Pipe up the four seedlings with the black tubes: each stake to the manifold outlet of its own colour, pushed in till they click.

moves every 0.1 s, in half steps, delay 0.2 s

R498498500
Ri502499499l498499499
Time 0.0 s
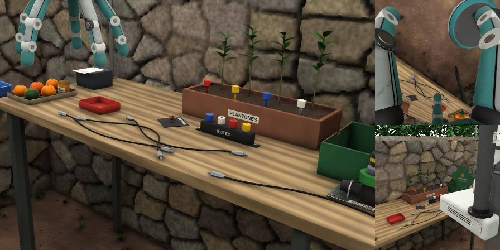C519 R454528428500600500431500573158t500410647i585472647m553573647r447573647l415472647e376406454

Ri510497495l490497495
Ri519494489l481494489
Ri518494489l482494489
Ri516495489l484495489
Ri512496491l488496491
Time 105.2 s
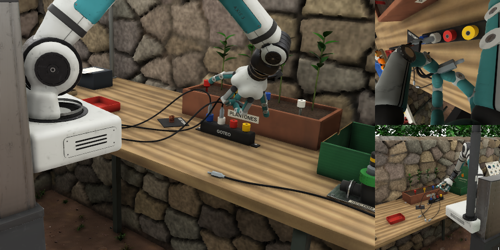C519 R538584556467572561455544423005t500489631i600468640m506510631r495507630l409471644e484473488

R490526540506506530500
R494520522504504516500
R496508508502502506500
R498502502
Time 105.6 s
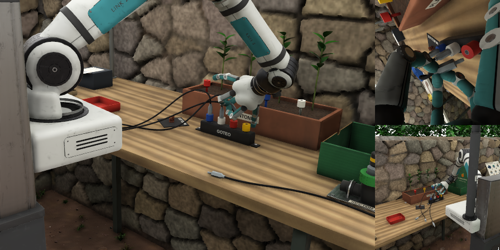C519 R536589567452557567439533428005t500489631i600468640m506510631r495507630l411471645e495485495

hold
hold
hold
hold
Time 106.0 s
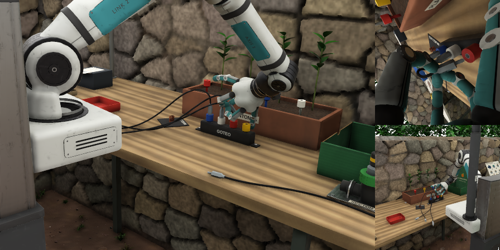C519 R536590569451555568438532429005t500489631i600468640m506510631r495507630l411471645e496487496

hold
hold
hold
hold
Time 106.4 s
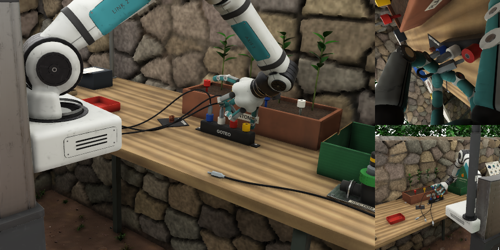C519 R536590569452556568438532429005t500489631i600468640m506510631r495507630l411471645e496487496

hold
R498506500502500508500t500512490m493489491r506492492
R496514500504498514500t500511492m494490493r505493494
R494514500504500512500t500509493m495491494r504494495
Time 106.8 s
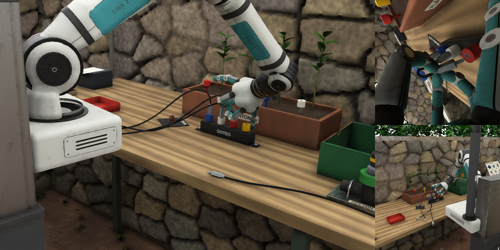C519 R536590569451555568438532429005t500489631i600468640m506510631r495507630l411471645e496487496

R490510500502500508500t500509494m495492495r504495496
R490506500t500508494
R492506500
R498506498t500508494m496493495
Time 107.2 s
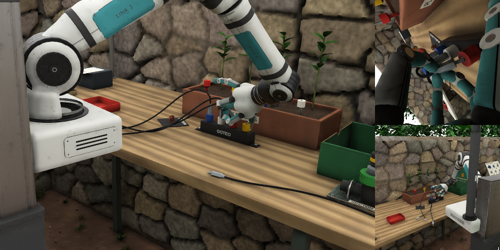C519 R534593569446550568436528429006t500489632i600468640m507510632r494508631l411471645e499492497

R504506498r503495496
R504502496
R506502494r504496496
R510498492500502498500
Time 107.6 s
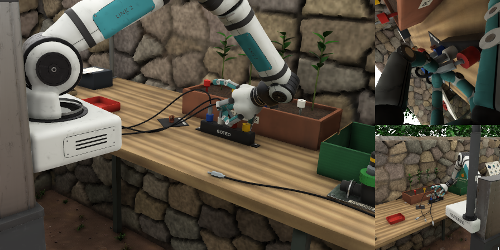C519 R534594569446550568436528429006t500489632i600468640m506510632r494507631l411471645e500493497

R512496490500502496500t500508494
R516496486498500494500
R518496486498500492500
R518496486496500490500
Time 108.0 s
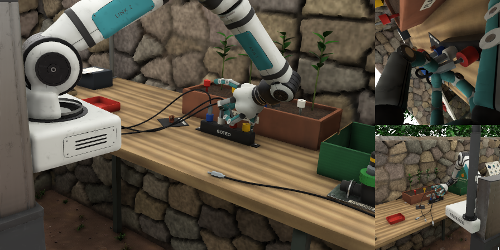C519 R535593569447550569436529429006t500489632i600468640m505511632r493507631l411471645e500492497

R518498488494500486500
R516498490494500484500
R514500490496500484500
R510506494498500488500
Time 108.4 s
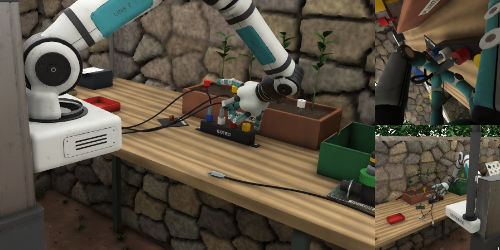C519 R540593566452557566439533428007t500489632i600468640m503512632r493507630l411471645e499490496

R504508496
hold
hold
hold
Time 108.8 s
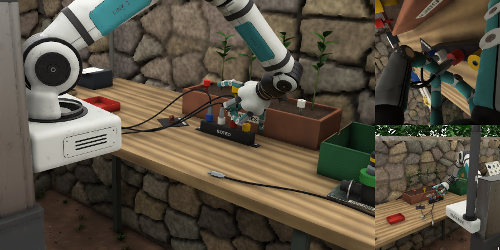C519 R541593565455561566441535427006t500490631i600468640m502513632r492506630l411471645e498489495

hold
R500504502
R498504506
R498506506
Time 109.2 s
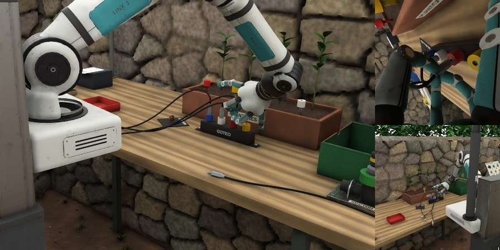C519 R541593565455561566441535427006t500490631i600468640m502513632r492506630l411471645e498488495

R498506506
R498508504
R498510502
hold
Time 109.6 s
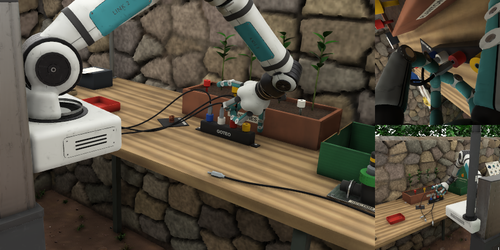C519 R541594567456561566441535427006t500490631i600468640m502513631r492505630l411471645e497489496

hold
hold
Rt500513490i501499499m497486491r509493492l497499499
R498508500t500521480m493479482r514487484l496498498
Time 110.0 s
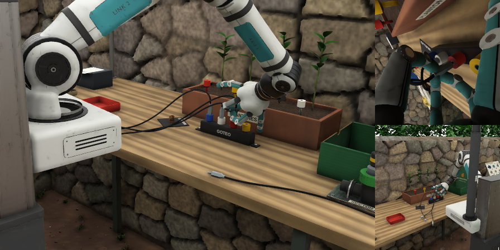C519 R541594567456561566441535427006t500490631i600468640m502513631r492505630l411471645e498489496

R496510500t500524475m490476477r516484479l498499499
R496512500i498501501m491477478l501500500
R496518500i497501502m492477479l502501501
R496524498t500523477i496501502l502501501
